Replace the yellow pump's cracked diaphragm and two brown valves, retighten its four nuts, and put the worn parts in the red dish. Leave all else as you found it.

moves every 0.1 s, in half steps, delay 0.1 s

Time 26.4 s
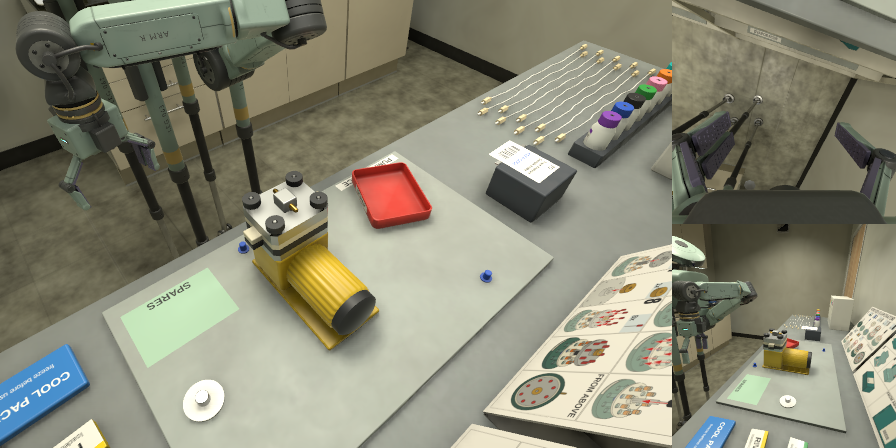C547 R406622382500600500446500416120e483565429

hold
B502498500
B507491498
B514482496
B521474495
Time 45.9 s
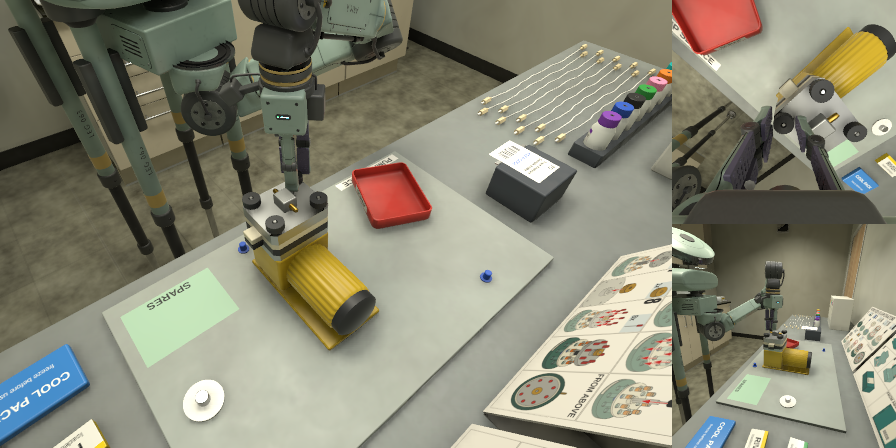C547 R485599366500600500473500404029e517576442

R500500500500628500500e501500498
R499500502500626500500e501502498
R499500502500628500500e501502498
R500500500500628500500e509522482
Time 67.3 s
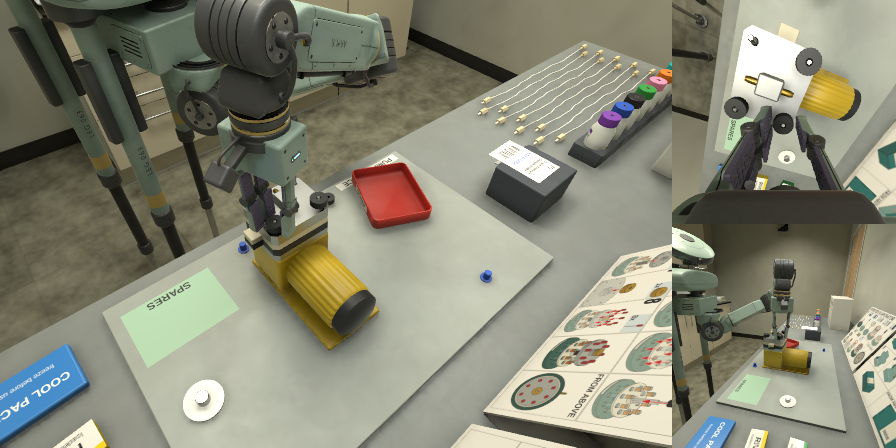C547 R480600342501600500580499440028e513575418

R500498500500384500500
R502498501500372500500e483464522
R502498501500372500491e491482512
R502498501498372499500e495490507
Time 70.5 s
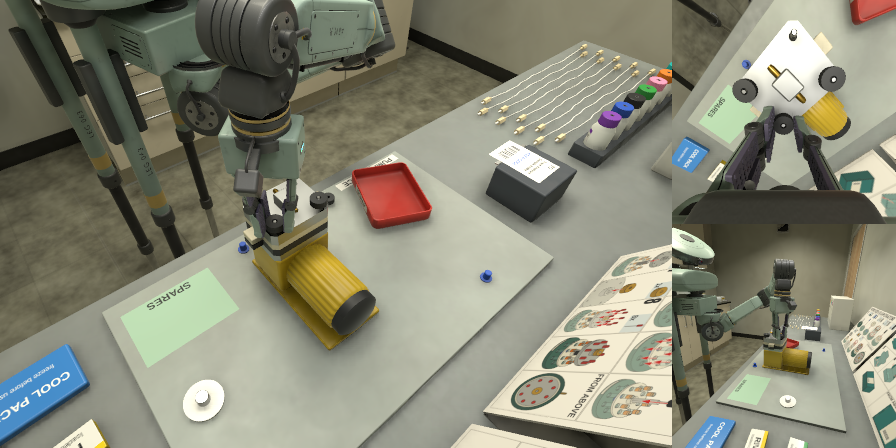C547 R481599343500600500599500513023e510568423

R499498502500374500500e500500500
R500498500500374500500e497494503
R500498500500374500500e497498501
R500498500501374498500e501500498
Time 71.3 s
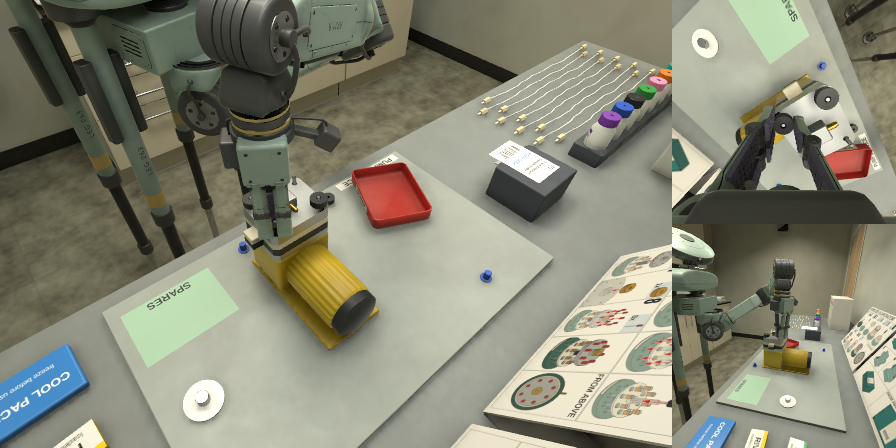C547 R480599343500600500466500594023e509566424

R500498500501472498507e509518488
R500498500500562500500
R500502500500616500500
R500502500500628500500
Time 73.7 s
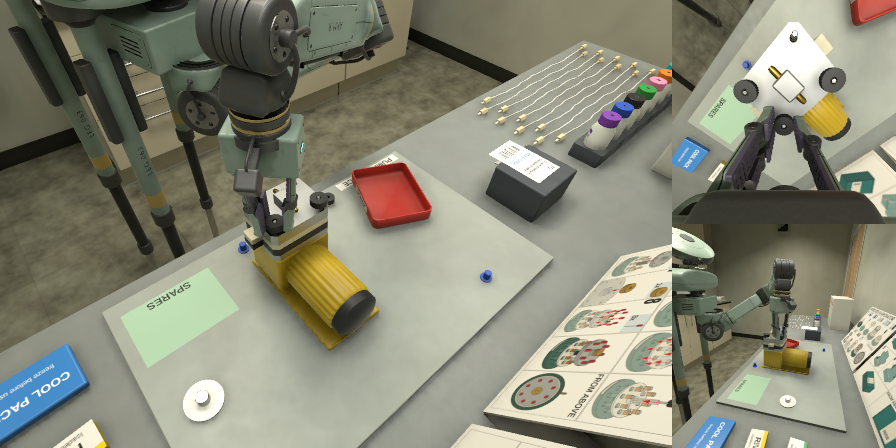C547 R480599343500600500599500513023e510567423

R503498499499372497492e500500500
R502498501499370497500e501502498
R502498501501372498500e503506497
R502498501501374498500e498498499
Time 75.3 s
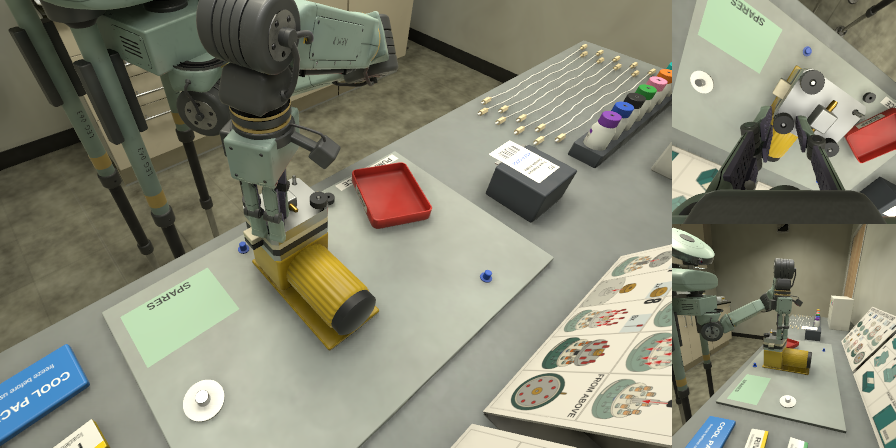C547 R481599343500600500551500586030e513576418

R498500499500626500500e500498500
R500500500500628500500e499494504
R500500500500628500500e501502498
R500500500500626500500e499502497
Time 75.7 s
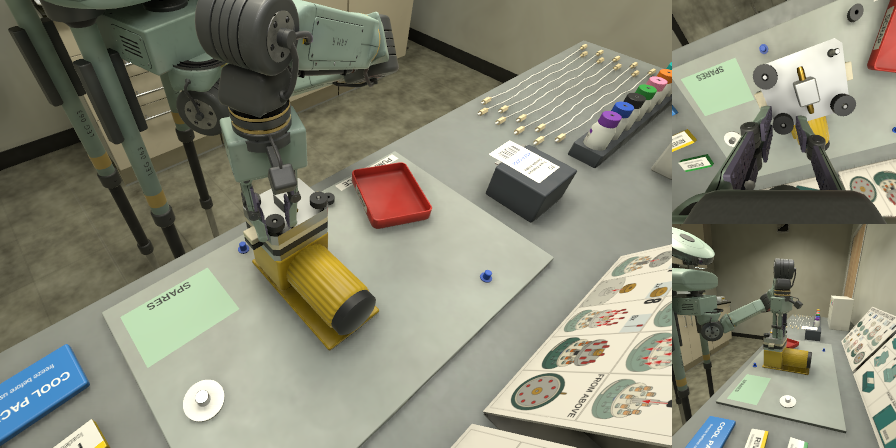C547 R481599343500600500599500515030e513576418

R501500498500628500500e499500497
R500500500500612500488e497494501
R500500500500528500500
R500500500500438500500
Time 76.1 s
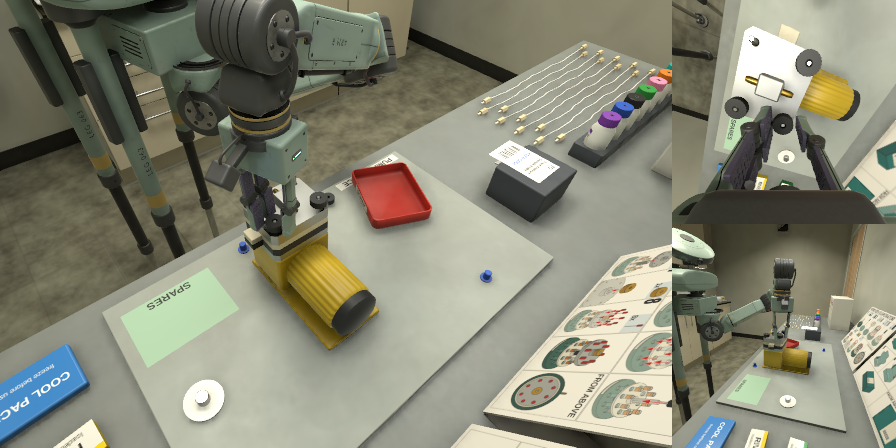C547 R480599343500600500580500440026e513575418

R500500500500386500500
R500500500500372500500e483462523
R500500500500372500500e488476515
R500500500500372500492e496492505
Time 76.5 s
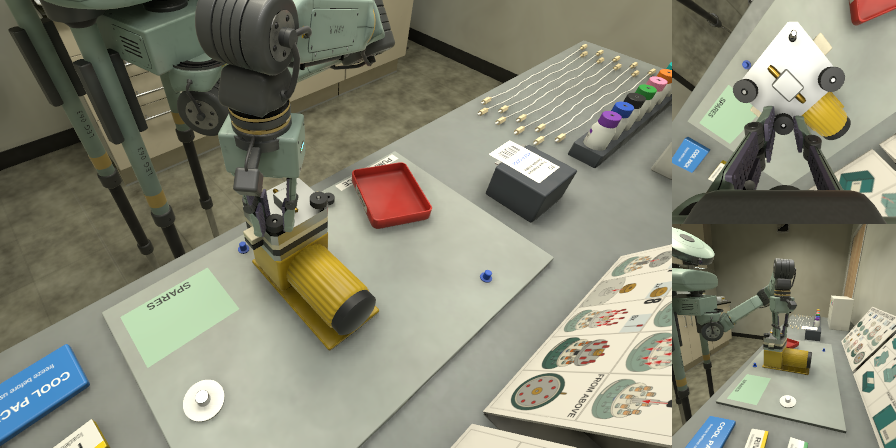C547 R480599343500600500599500513024e510568423

R500500500500374500500e502500501
R500500500500372500500e500500500
R500500500501374498500e497496501
R500500500501374498500e500500500
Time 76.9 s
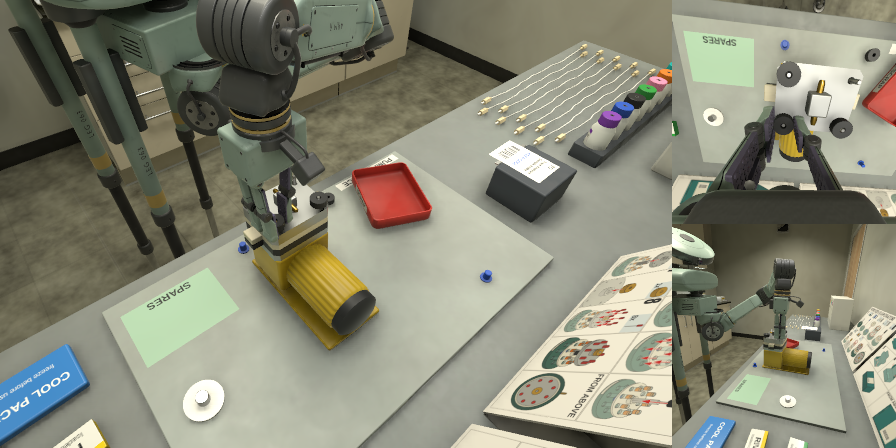C547 R480599343500600500553500585023e510567423

R500500500501372498500e504506495
R500500500500372500500e497496501
R500500500500372500500e497494503
R500500500500388500510e493486506
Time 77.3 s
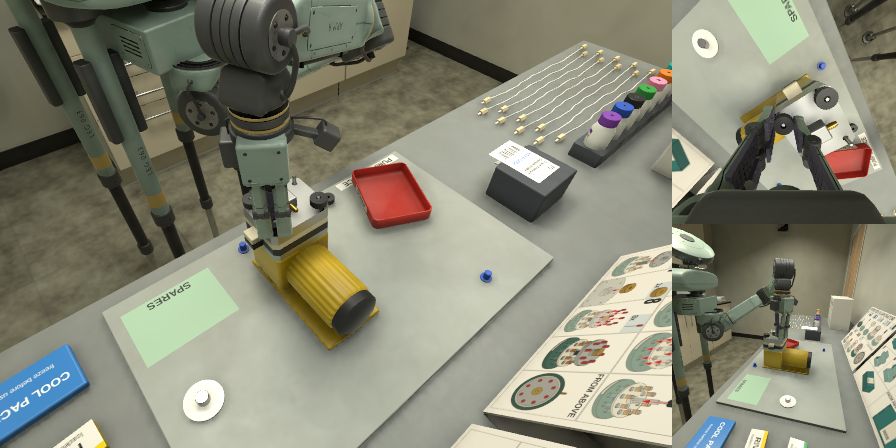C547 R480599343500600500466500594023e509567423

R500500500500474500506
R500500500500562500500
R500500500500616500500e522552470
R501500498500626500500
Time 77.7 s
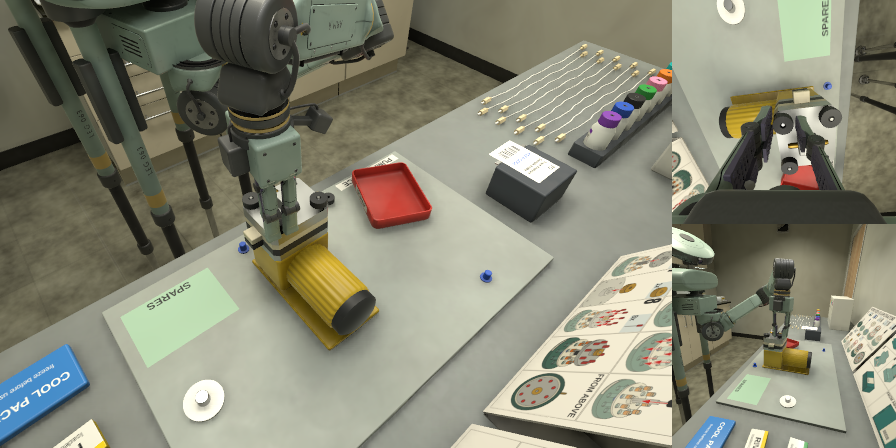C547 R480599343500600500464500593029e512571421

R502500501500628500500e512534479
R500500500500608500489e504514489
R500500500500526500500
R500500500500438500500
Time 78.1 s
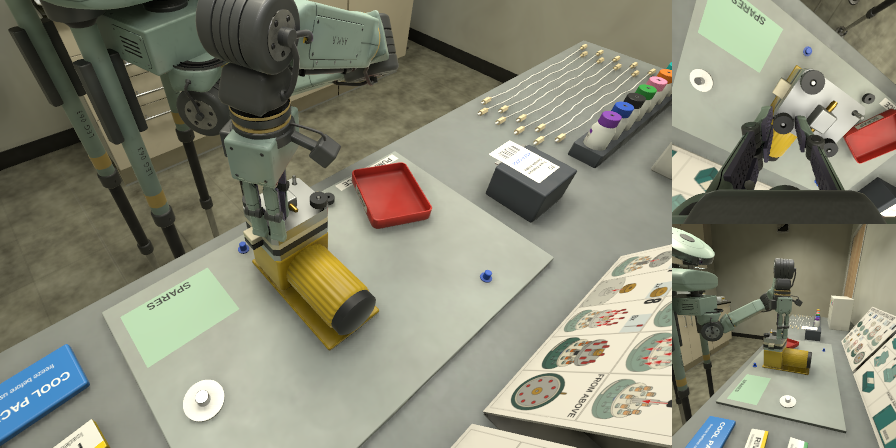C547 R480599343500600500541500591024e513575418

R499500502501384498500
R499500502500374500491e476448529
R500500500500372500500e487472517
R500500500500380500500e489480511
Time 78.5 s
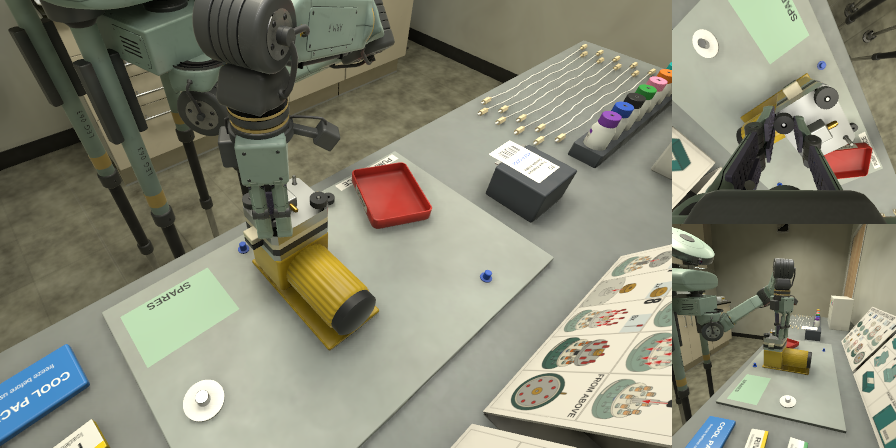C547 R480599343500600500466500594023e509566423

R500498500500422500500
R500496500
R500496500
hold
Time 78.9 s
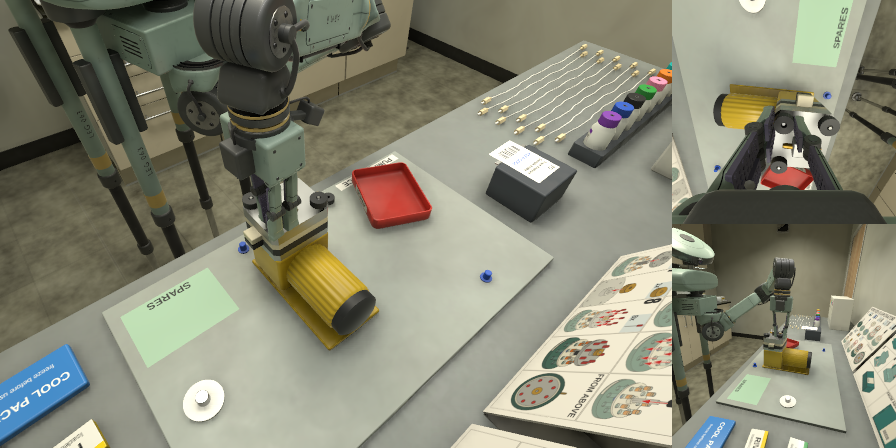C547 R480598343500600500428500569023e508564424

R500500500500500500500
hold
R500496500
R500478500
R498458499500502500500
R496454492500510500500e488490481
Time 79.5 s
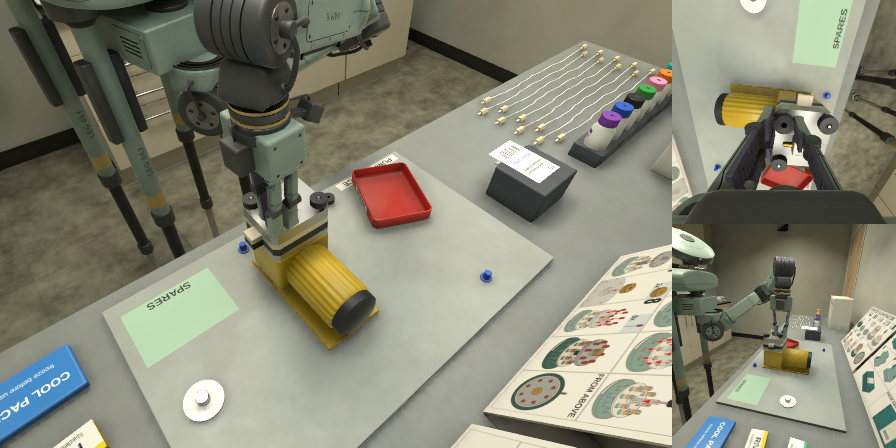C547 R480596343500600500428500569023e507562424

R494462481500524500500e491500467
R488488453500548500500e493516438
R481514426500572500500e489530415
R476546412500592500500e491548405
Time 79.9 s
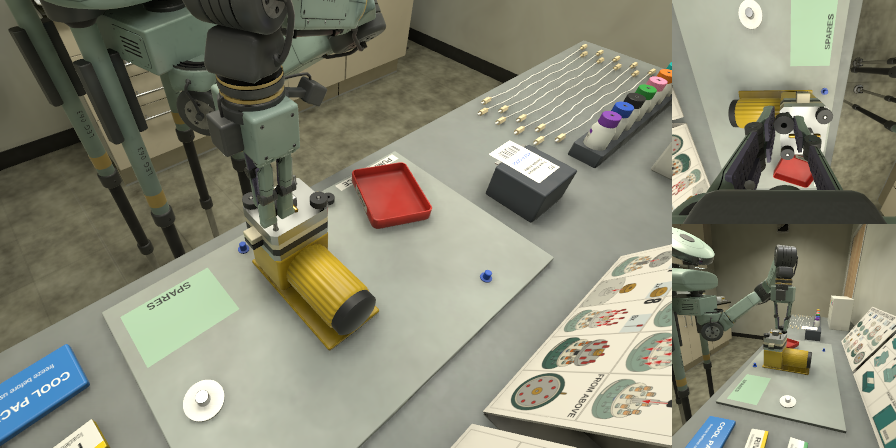C547 R479590336500600500447500585023e505565412

R479568415498600499500e496558415
R484590430498606499500e506568432
R486604446498606499500e513574449
R491614460498606499500
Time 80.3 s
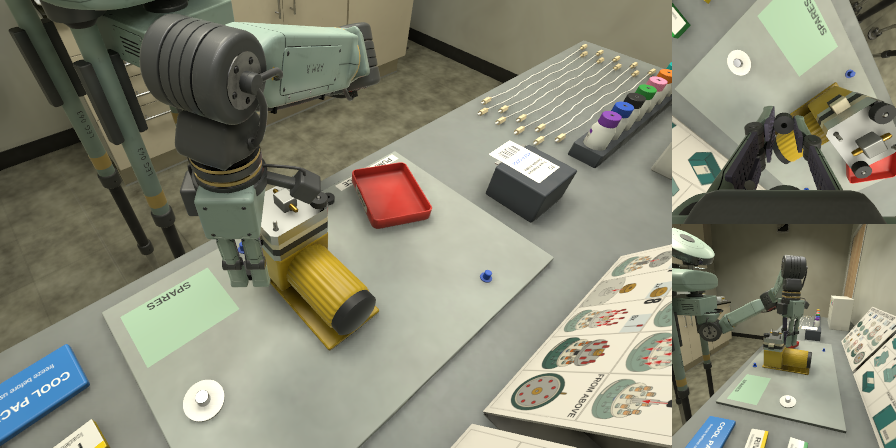C547 R475604321500600501514499599023e505578397

R493616474499604502500e518558486
R497610484499598502500e519544501
R499596491497588501500e519548501
R499574497498568499500
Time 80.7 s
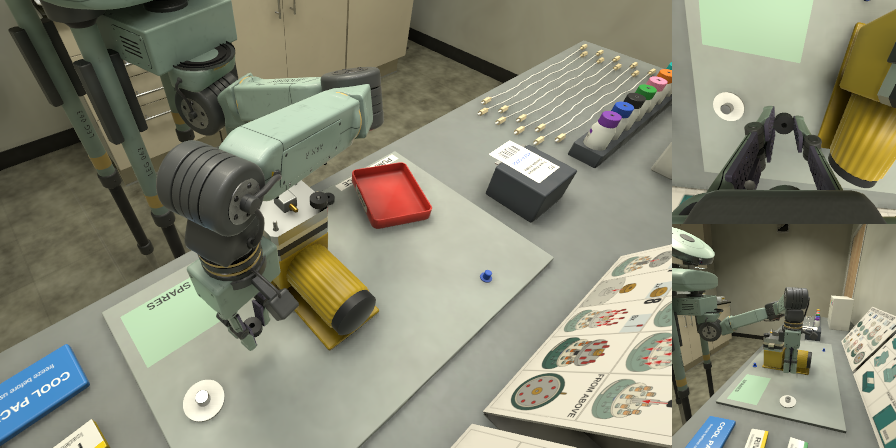C547 R473627315500600501575499566023e509589395

R500548500500544500500
R500524500500522500500
R500508500500506500513
R500502500500500500500
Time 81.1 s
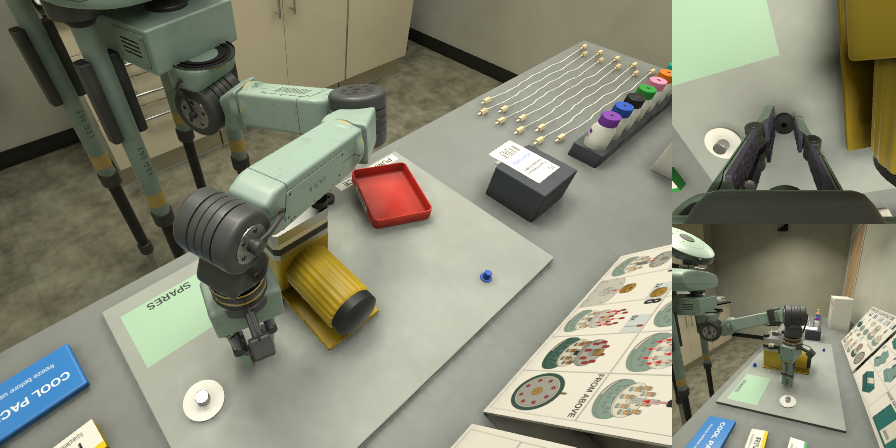C547 R473636315500600500591500542023e510594395

hold
hold
hold
hold
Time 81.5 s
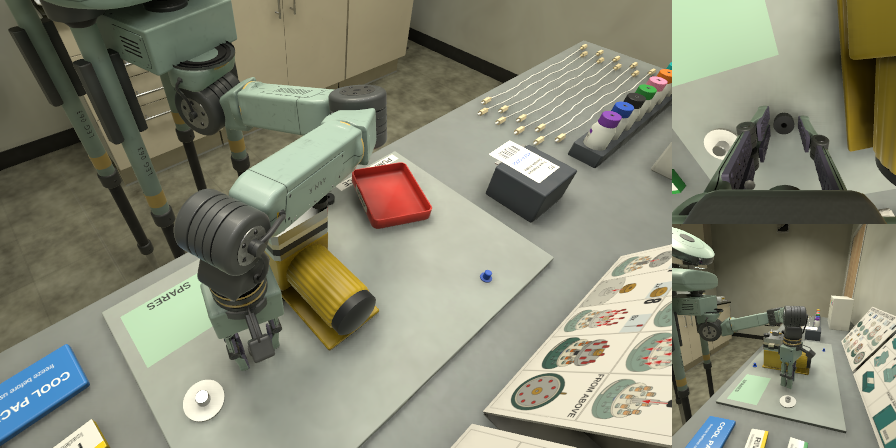C547 R473636315500600500591500542036e510594395

R500474500500510500500e495480502
R499444502500524500503e487452506
R499410504500552500500e483442506
R498394510500576500500
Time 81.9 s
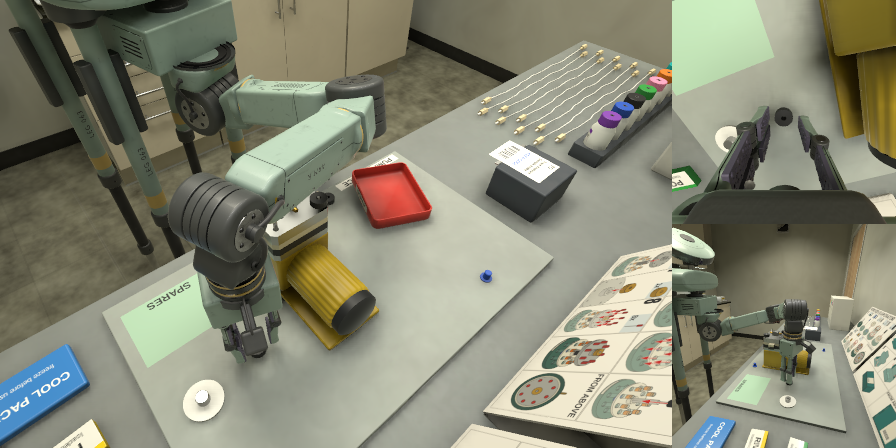C547 R473626316500600500597500525039e508587396

R499388521500588500500
R499390532500592500500
R497394548500594500500
R497402565502594501500e497454535
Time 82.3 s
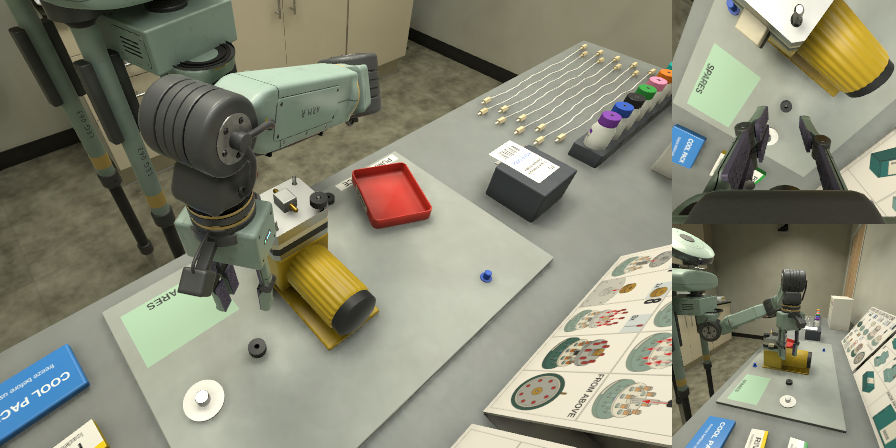C547 R473603322500600499592500462039e506579398

R494424583502592501500e507458554
R493440598500594500500e516462572
R493462609500594500500e525476582
R495482611503590499500e527488583
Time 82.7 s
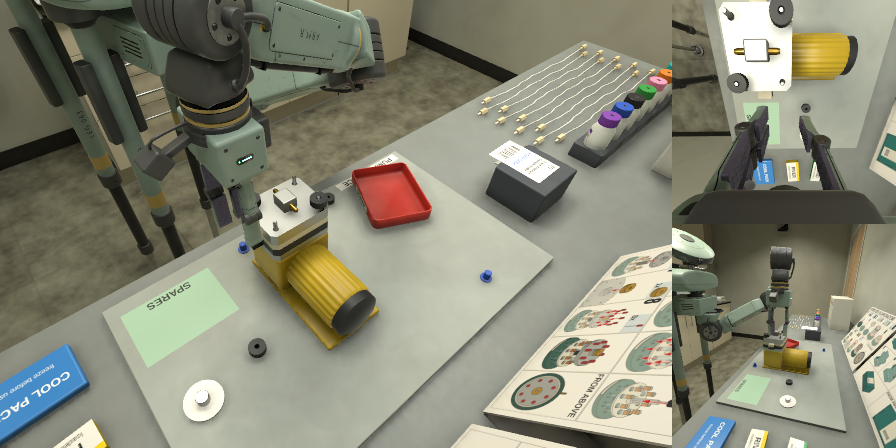C547 R471590341500600499550499413039e509571412

R495504588503572499500e525506563
R496516561502552501500e521516542
R500516530504528501500e514514520
R500512511
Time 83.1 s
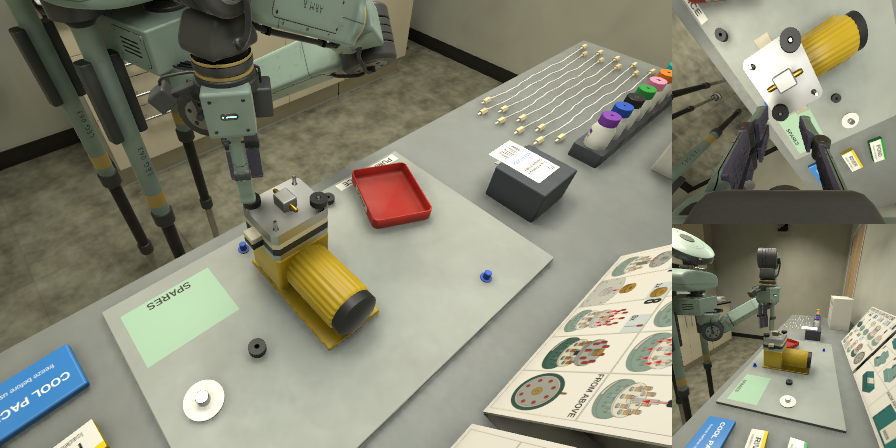C547 R471592354500600499513499401039e513573421

R500506500502502501500
hold
hold
hold
R500516500
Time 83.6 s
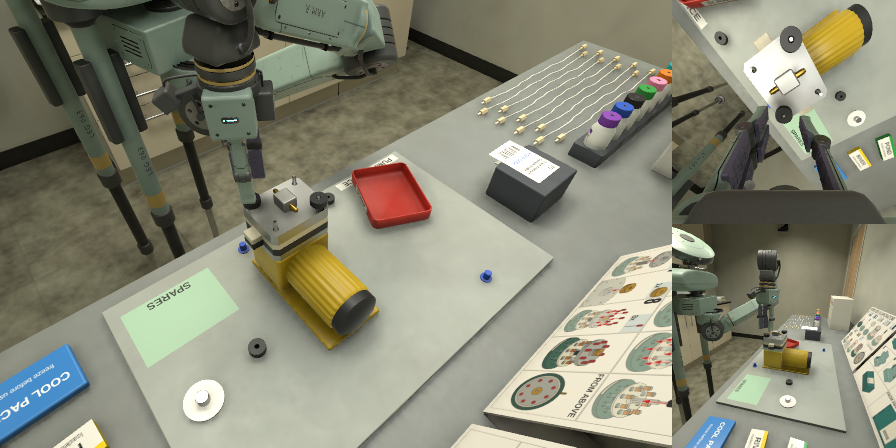C547 R471592354500600500512500401039e513574421

R500532500500498500500
R501536498
R501530498500500500476
R500518500
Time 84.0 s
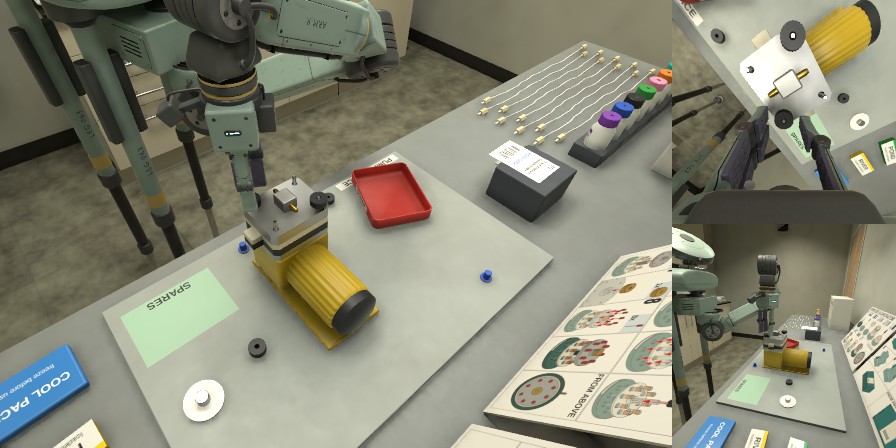C547 R471598354500600500513500401039e515577422

hold
R500502500
hold
hold
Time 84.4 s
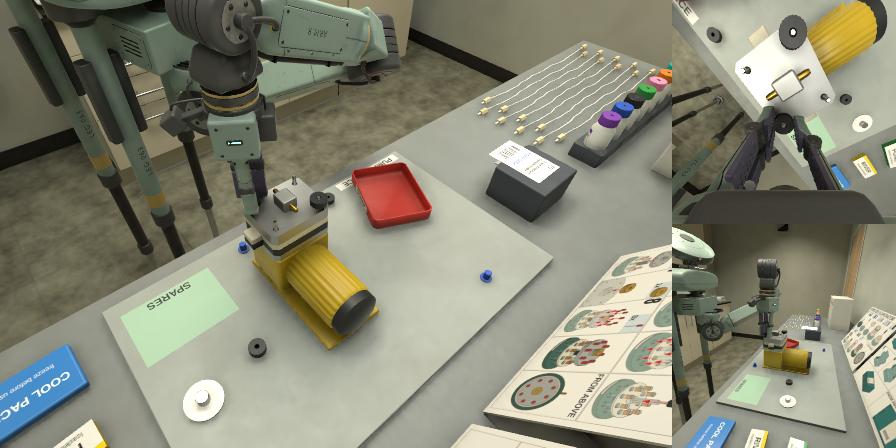C547 R471600354500600500512500401024e515577422

R500500500500450500500
R500500500500400500500
R500500500500374500500
R500500500500376500490e480458531
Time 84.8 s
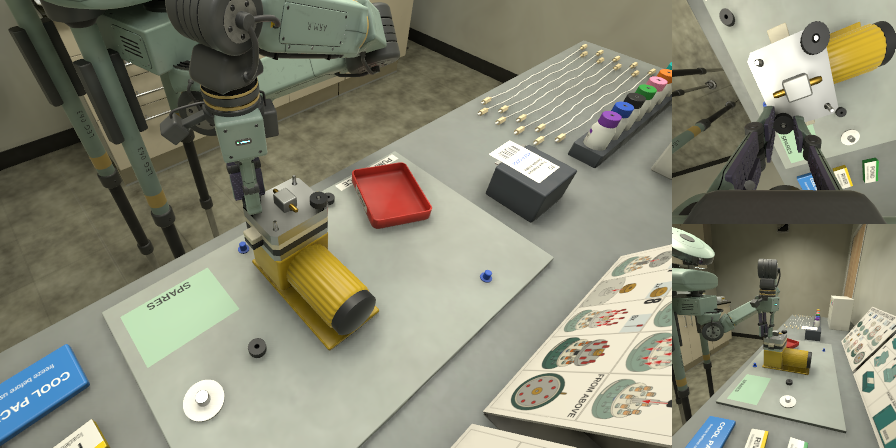C547 R471600354500600500554500416023e512569428

R500500500500374500500e491482514
R500500500500372500500e499498502
R500500500500372500500e502502501
R500500500501372498500e500500500
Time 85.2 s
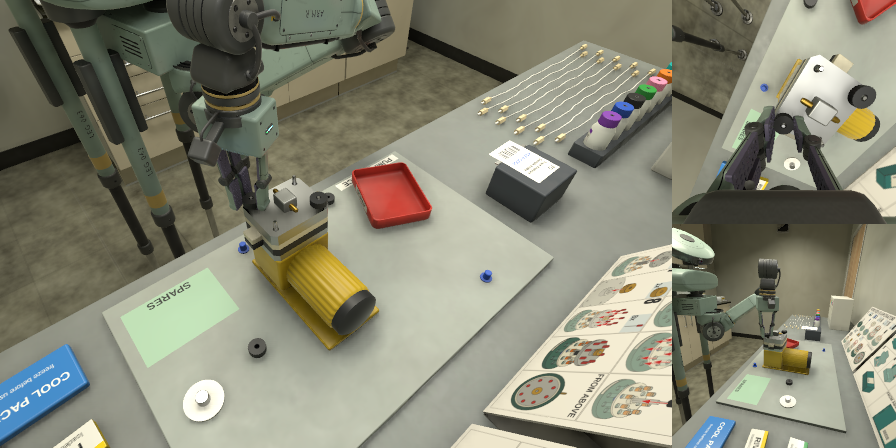C547 R471600354500600500599500489023e511567430

R500500500501374498500e500500500
R500500500500372500500e500498500
R500500500501372498500e500500500
R500500500501370498500e501502498
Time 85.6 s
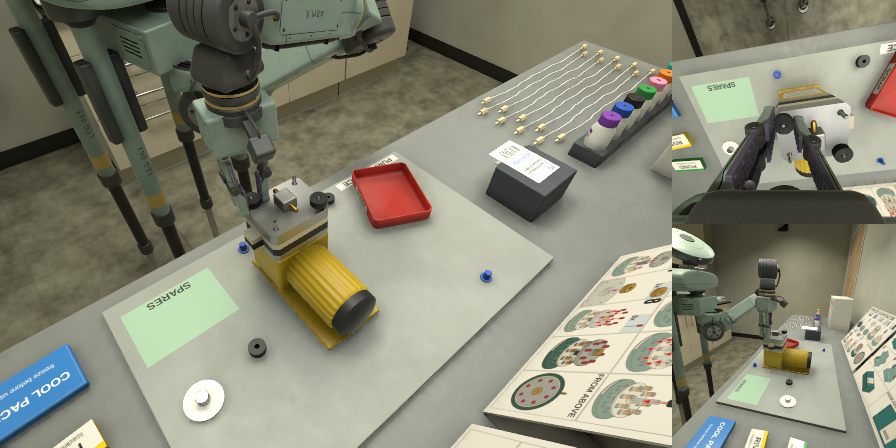C547 R471600354500600500571500570023e511567430

R500500500501372498500e501504496
R500500500501372498500e501500498
R500500500500374500500e491486507
R500500500502388501510e487478512
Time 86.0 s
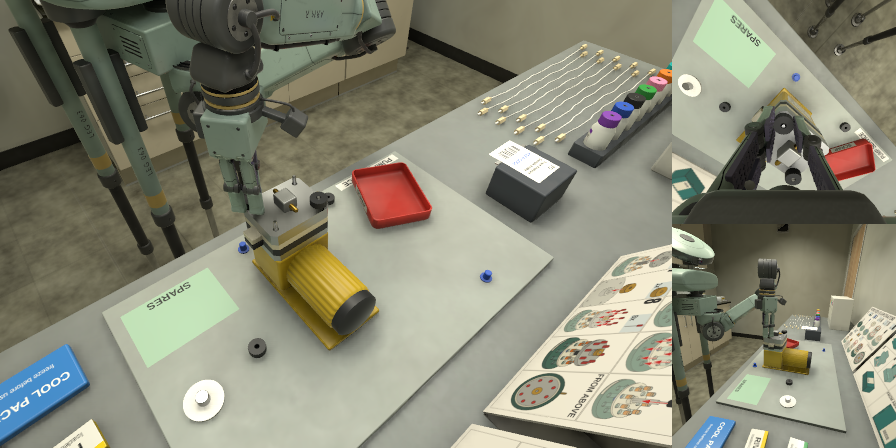C547 R471600354500600500490500599023e511567430

R500500500502472501507e503508493
R500500500500564500500
R500500500500614500500e530564454
R500500500500626500500e523558455
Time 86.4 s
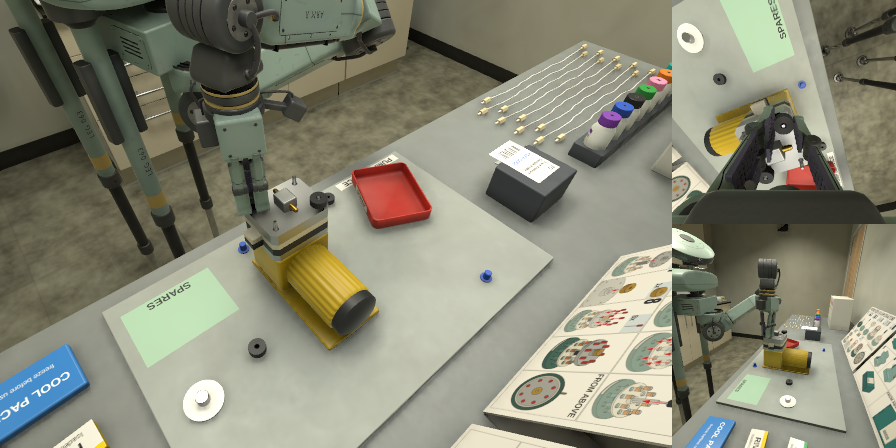C547 R471600354500600500488500599023e514573426

R502500501500628500500e512534474
R502500501500628500500e503510493
R500500500500628500500e499496502
R498502499500628500500e500498500
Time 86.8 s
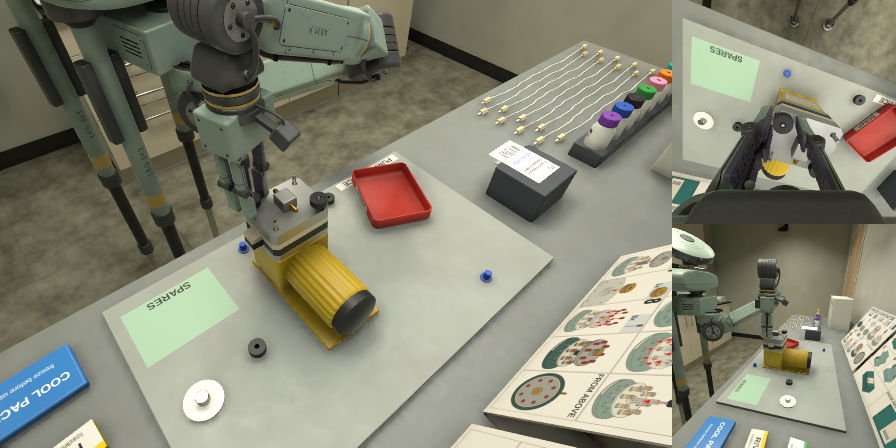C547 R471599354500600500569500572030e515577423

R501502498500628500500e500500500
R501500498500628500500e498500499
R500500500500628500500e497498501
R498500499500626500500e500500500
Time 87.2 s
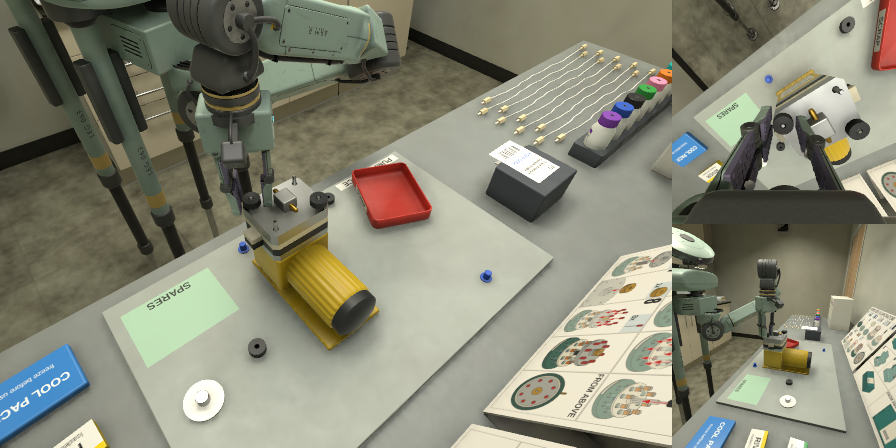C547 R471600354500600500600500490030e515577423

R500500500500626500500e500498500
R500500500500626500500e500498500
R500500500500626500500e499496502
R498500499500610500488e498498499
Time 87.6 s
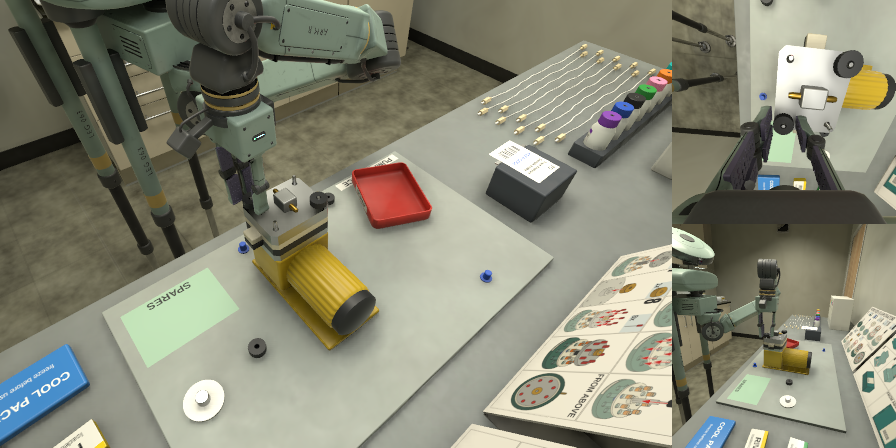C547 R471600354500600500554500416030e515576423

R500500500502526501500
R500500500502434501500
R502498501500384500500
R502498501498374499500e482458532
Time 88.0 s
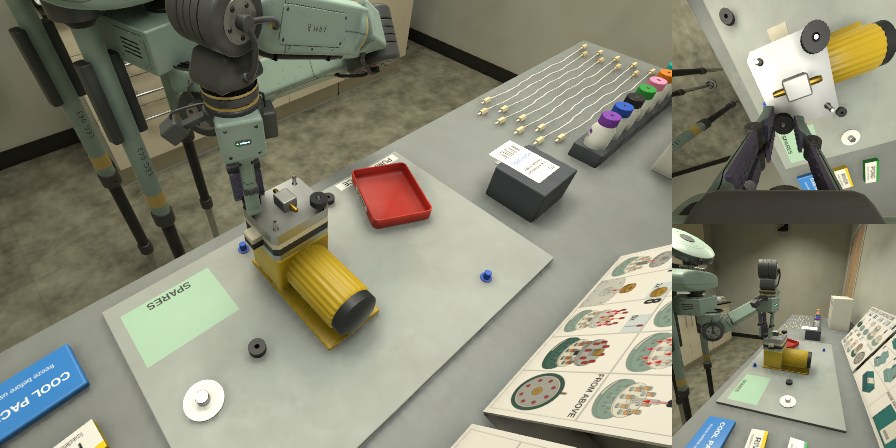C547 R471600354500600500554500416024e512570428

R501498503501374498491e491480514
R501498503501372498500e497494503
R499498502500372500500e499496504
R499498502500372500500e499498504
